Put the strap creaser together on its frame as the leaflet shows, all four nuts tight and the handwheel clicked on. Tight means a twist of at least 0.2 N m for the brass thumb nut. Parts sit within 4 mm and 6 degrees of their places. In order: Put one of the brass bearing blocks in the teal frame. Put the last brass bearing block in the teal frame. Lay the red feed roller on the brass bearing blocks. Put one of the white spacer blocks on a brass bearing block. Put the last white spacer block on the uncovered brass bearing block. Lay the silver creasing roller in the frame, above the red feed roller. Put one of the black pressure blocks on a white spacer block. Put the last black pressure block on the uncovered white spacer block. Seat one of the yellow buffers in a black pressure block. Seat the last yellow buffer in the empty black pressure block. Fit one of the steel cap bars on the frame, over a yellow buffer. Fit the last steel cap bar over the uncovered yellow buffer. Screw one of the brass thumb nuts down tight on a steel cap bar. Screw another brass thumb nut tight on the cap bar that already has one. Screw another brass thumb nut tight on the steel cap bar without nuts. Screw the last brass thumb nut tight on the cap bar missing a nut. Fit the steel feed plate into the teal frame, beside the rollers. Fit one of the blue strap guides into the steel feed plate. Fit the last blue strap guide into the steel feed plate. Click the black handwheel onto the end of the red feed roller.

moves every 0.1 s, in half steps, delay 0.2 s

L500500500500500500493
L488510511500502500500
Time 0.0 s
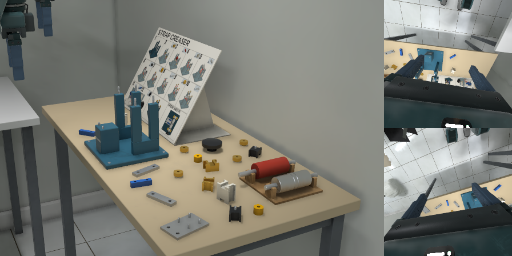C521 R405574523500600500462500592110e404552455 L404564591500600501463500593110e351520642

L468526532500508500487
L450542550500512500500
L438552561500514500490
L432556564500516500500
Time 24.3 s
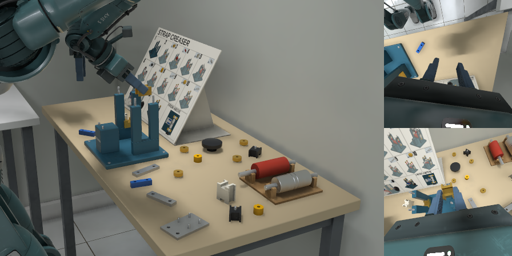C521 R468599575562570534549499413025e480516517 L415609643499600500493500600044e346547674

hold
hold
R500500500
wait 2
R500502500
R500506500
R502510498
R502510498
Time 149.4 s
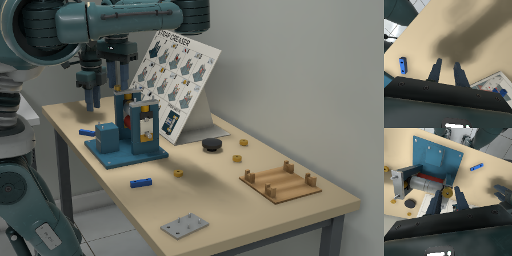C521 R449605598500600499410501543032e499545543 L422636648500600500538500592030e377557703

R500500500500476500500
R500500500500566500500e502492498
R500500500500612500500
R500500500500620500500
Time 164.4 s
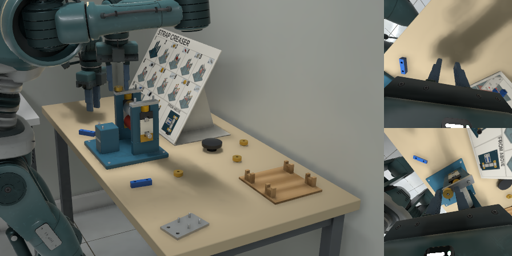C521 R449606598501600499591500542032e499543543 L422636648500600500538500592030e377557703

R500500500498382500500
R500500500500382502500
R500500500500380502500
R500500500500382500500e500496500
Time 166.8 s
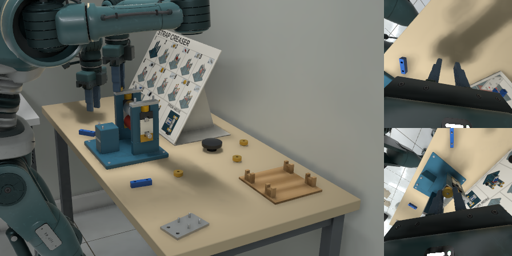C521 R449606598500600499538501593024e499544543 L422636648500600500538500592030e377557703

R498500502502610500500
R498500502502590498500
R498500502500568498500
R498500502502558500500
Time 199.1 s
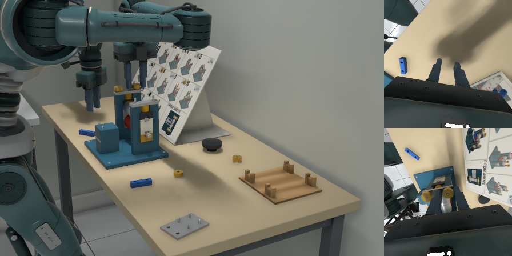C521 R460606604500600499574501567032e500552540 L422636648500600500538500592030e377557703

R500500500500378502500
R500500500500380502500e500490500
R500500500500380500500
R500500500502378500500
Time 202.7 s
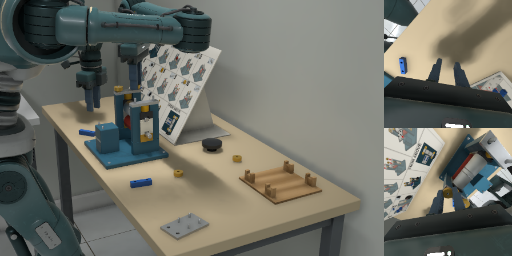C521 R460606605500600500470500405022e500554540 L422636648500600500538500592030e377556703

hold
R500498498500492500515
R500498498500456500510
R500500500500416500500
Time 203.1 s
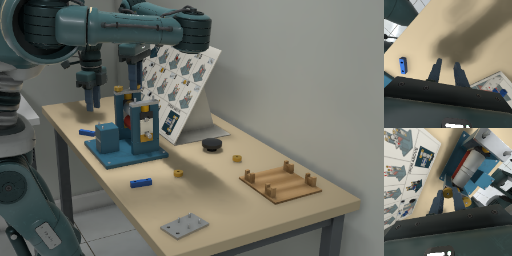C521 R460606604500600500470500405028e500554540 L422636648500600500538500592030e377556703

R500500502500396500500
R500500502500392502500
R500500500500392502500
R500500500500392500500
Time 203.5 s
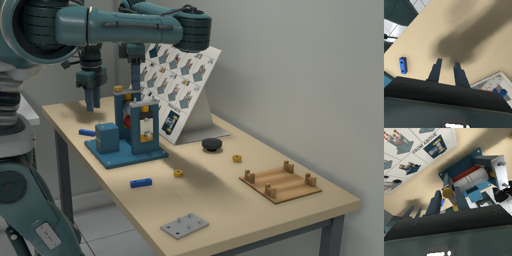C521 R460605605500600499538500407032e500553540 L422636648500600500538500592030e377556703

R500500500500392500500
R500500500500392500500
R500500500502392500500
R500500500502392500500
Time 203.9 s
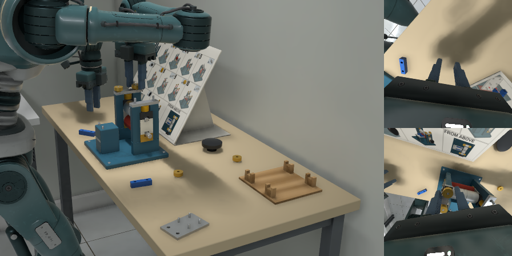C521 R460606604499600499593500462032e500553540 L422636648500600500538500592030e377556703

R500500500500390500500
R500500500500402500481
R500500500500458500500
R500500500500520500500
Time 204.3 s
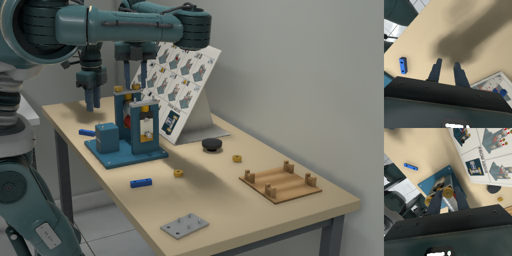C521 R460606605500600499596500529032e500552540 L422636648500600500538500592030e377556703

R500500500500552500500
R500500500500558500500
R500500500500558500500e502498498
R500500500500558500500
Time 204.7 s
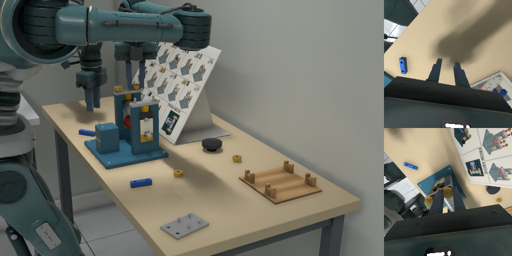C521 R460606605500600499598500517022e500552540 L422636648500600500538500592030e377556703

R500500500500556500500
R500500500500554500500
R500500500500544500500
R500500500500490500500
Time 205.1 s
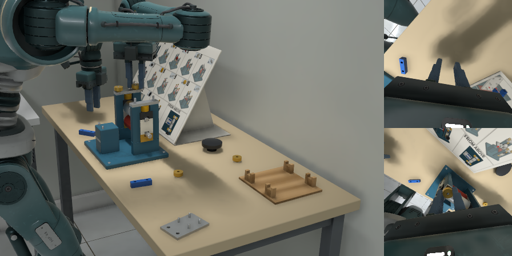C521 R460606605500600499596500473022e500553540 L422636648500600500538500592030e377557703

hold
hold
hold
hold
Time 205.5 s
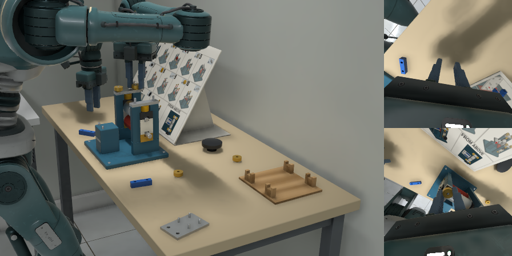C521 R460606605500600499597500476022e500553540 L422636648500600500538500592030e377557703

R500500500500496500515
R500500500500496500511
hold
hold
R500494500
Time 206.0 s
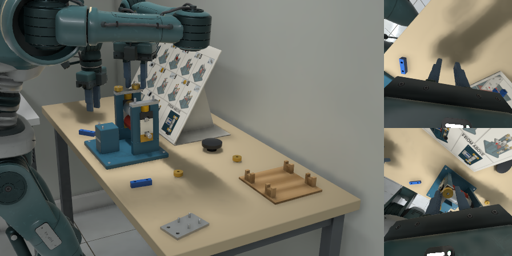C521 R460606605500600499597500477033e500553540 L422636648500600500538500592030e377557703

R502470500
R511450495500494500500
R542454486500476500500
R576474475500458500505
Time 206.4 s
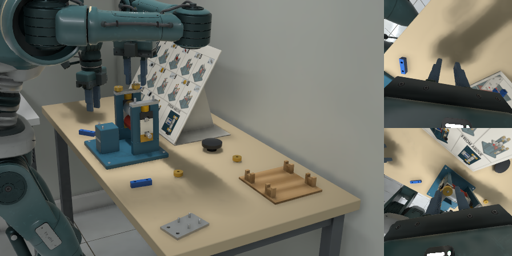C521 R461600604500600500598500479033e500550540 L422636648500600500538500592030e377557703

R597496468500448500500
R605510464500442500503
R605518464500440500500
R605524466500440500500
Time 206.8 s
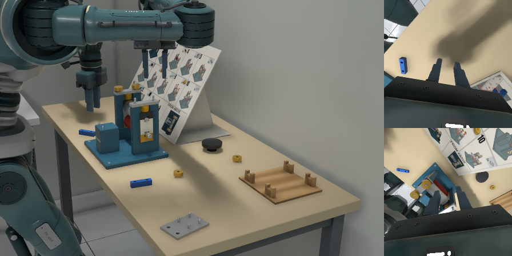C521 R480598598500600500599500514036e501549526 L422636648500600500538500592030e377557703

R605530466500440500500
R601536467500438498500
R599544468500438498500
R597550468500438498503
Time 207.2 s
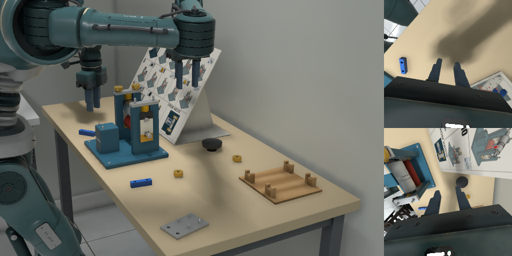C521 R502604592499600500583501555036e501552516 L422636648500600500538500592030e377557703

R594552471500440500500
R592558471500440500500
R590562472500440498500
R588564472500438498500
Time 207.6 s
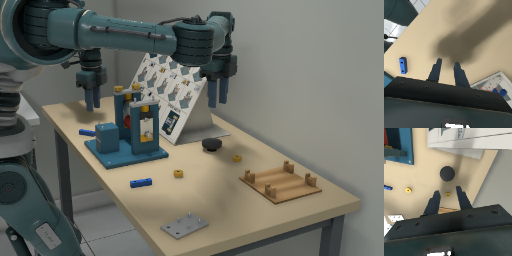C521 R522615585499600500552501586039e500556514 L422636648500600500538500592030e377557703

R586562473500440500500
R579562476502444500506
R558558483502460498500
R531548491500476498500
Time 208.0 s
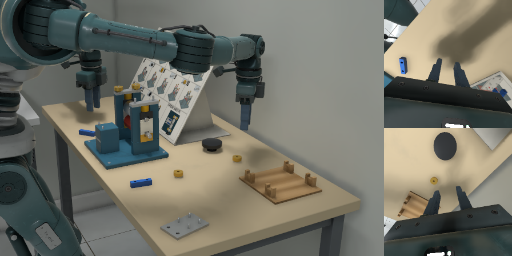C521 R541628580499600500511500599041e500561518 L422636648500600500538500592030e377557703

R512528497500490498497
hold
hold
R500498502500500500500
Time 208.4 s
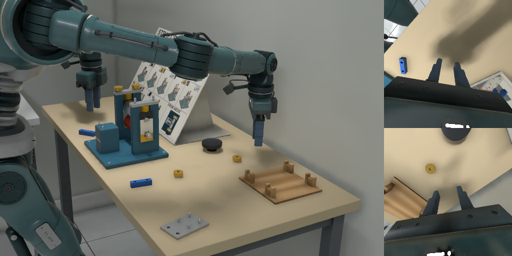C521 R545635578500600500501500600042e499564520 L422636648500600500538500592030e377557703

hold
hold
R500500500
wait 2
B495500500
B482500500
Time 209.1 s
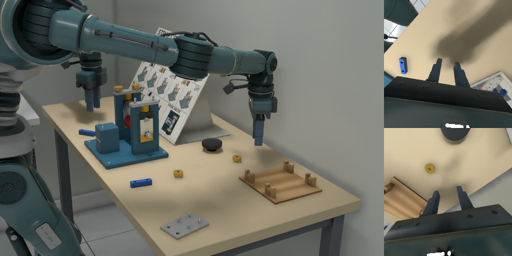C521 R545635579500600500501500600042e500564521 L422636648500600500538500592030e377557703

B468500500
B462501500
B468501500
B484500500
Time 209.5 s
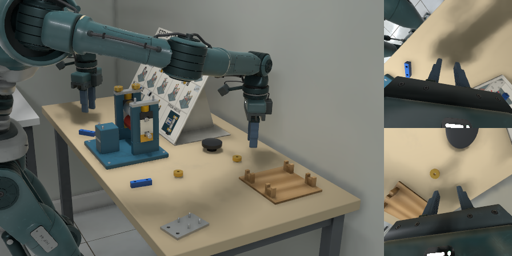C521 R537635574500600500501500600042e490564516 L414636644500600500538500592030e367557698

hold
hold
hold
hold
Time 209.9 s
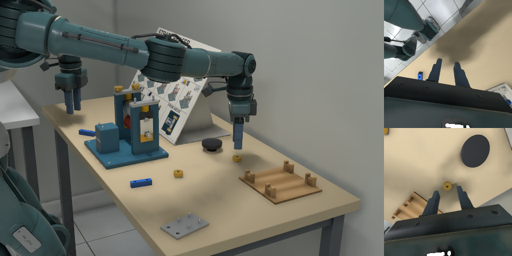C521 R531634571500600500501500600042e486564513 L408636641500600500538500592030e363557696

hold
hold
hold
hold
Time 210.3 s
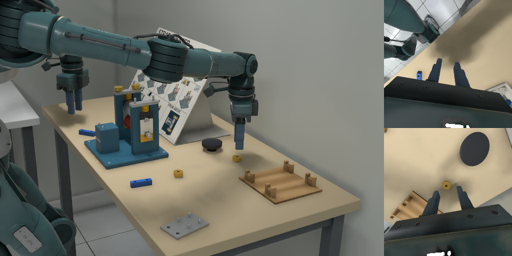C521 R532635572500600500501500600042e486564514 L409636641500600500538500592030e364557696

R497522497502502500500
R494544493
R494552491
R499542496500502500473
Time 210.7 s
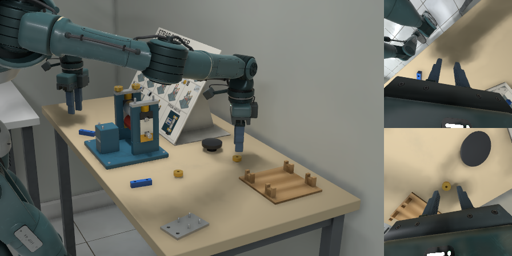C521 R531638571500600500502500600042e486565513 L409636641500600500538500592030e364557696

R500526500
hold
hold
hold
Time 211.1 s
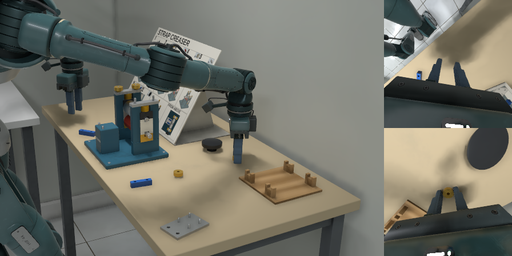C521 R531645571500600500503500600023e485569514 L409636641500600500538500592030e364557696

hold
R500496500
R500472500500500500490
R498444500
R494424501502496500500
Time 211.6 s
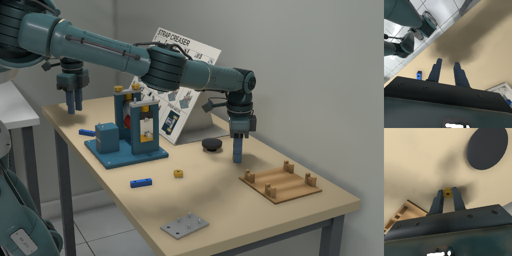C521 R531644570500600500503500600022e485569514 L409636641500600500538500592030e364557696

R486416501500492502500
R464412502500482502500
R443416502500472500500
R425422502500464500500
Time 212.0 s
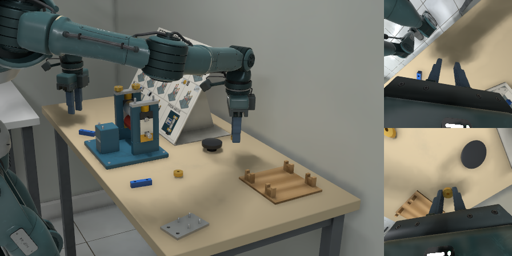C521 R527626571499600501496499600022e486560507 L409636641500600500538500592030e364557696

R415428505498458500500
R409434504498454500500
R405438505500454502500
R400446504500454502500
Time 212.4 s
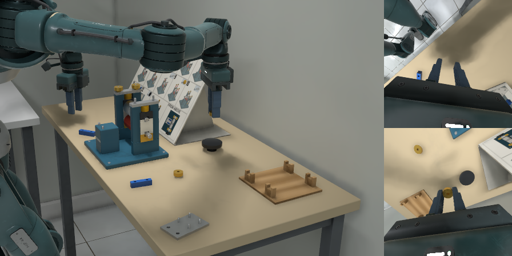C521 R512612571501600500471500596022e486555501 L409636641500600500538500592030e364557696

R397456505498454500500
R393468506498454500500
R388478504498454502500e501488506
R388486504498454502500e504488509
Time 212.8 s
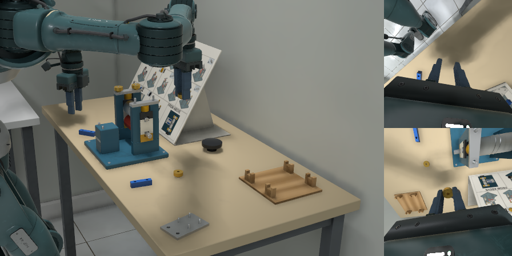C521 R488600571501600500437500578022e485550496 L409636641500600500538500592030e364557696

R391494506500456502500
R417506506500466502500
R448514504500478502500
R472514502
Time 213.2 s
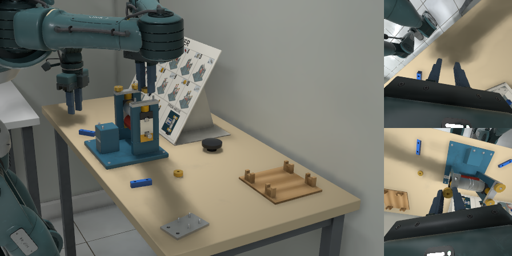C521 R467599572501600500417501556022e485549499 L409636641500600500538500592030e364557696

R488508501
R496502501500498500500
hold
hold
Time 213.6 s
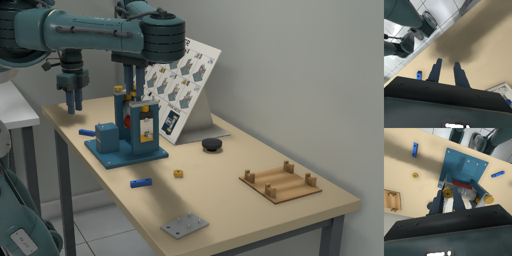C521 R463601572500600500415500552022e486550500 L409636641500600500538500592030e364557696

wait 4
R500502500
R500506502498500500500
R500508502
R500510500
R498510500
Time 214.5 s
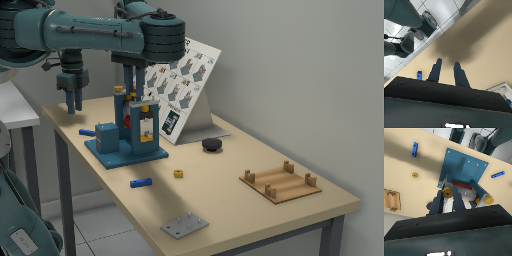C521 R463601572500600499414500552022e486550501 L409636641500600500538500592030e364557696

R498510500
R500510500
R500510500
R500510500
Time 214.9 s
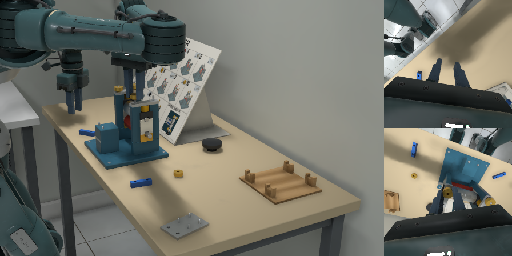C521 R463603572500600499414500552022e486551501 L409636641500600500538500592030e364557696

R500510500
R500500500
hold
hold
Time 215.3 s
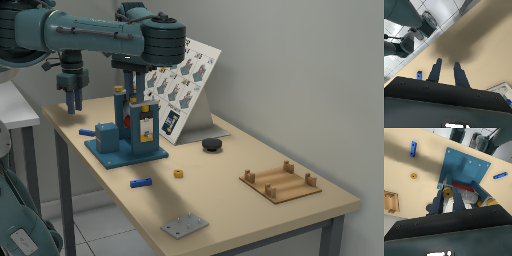C521 R463605572500600499414500552022e486552501 L409636641500600500538500592030e364557696

hold
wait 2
R500500500500508500500
R500500500498550500500
R500500500498594500500
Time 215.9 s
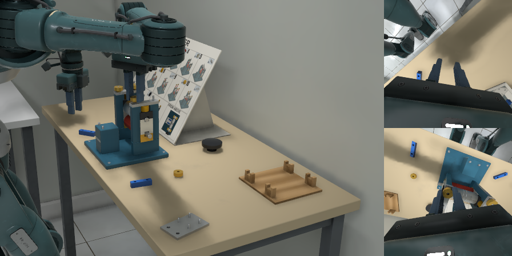C521 R463605572500600499416500554022e486552501 L409636641500600500538500592030e364557696

R500500500500616500500
R500500500500622498500
R500500500500622498500e500496502
R500500500500620498500
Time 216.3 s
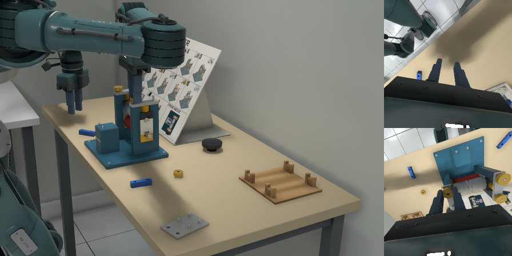C521 R463605572499600499477501597022e486553501 L409636641500600500538500592030e364557696

R500500500500620498500
R500500500500622498500
R500500500498622498500
R500500500498620498500
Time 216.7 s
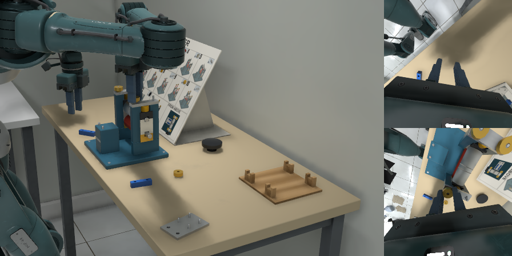C521 R463605572499600499561501579022e486553501 L409636641500600500538500592030e364557696

R500500500500620498500e500498500
R500500502500620498500
R500500502500622498500
R500500502500622498500
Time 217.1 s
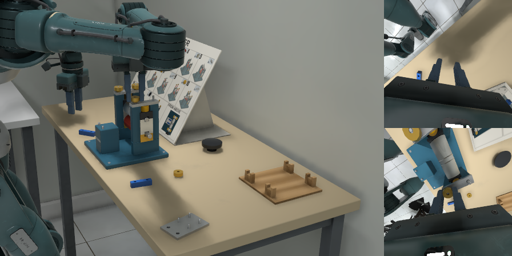C521 R463605572499600499599501515022e486554501 L409636641500600500538500592030e364557696

R500500502500622498500e500498502
R500500502499620496500
R500500502497620497500
R500500500498620498500
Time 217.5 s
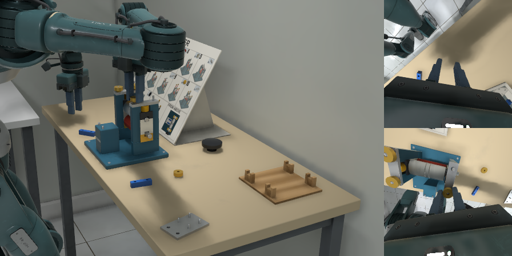C521 R463605572499600499574500432022e486554501 L409636641500600500538500592030e364557696

R502500500500622498500
R502500500500622498500e499498504
R502500500498620498500
R502500500498612498500
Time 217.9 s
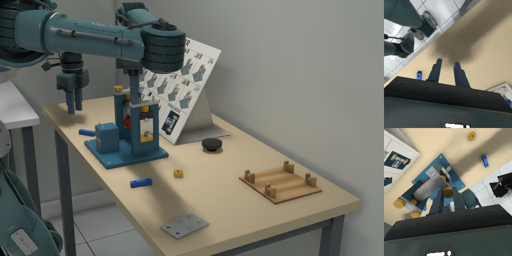C521 R463605572499600499484499401022e486555501 L409636641500600500538500592030e364557696

R502500500498572498500
R502500500498528498500
hold
hold
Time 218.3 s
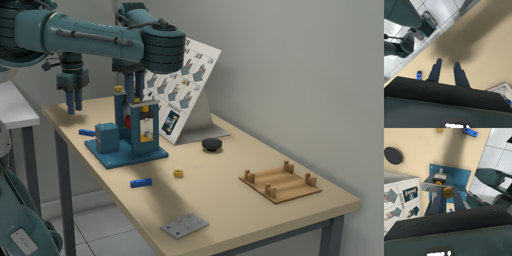C521 R463605572499600499435499424022e486555501 L409636641500600500538500592030e364557696

R502500500500450500514
R502500500500402500510
R500500500500380500500
R498500500500380500500e501492504
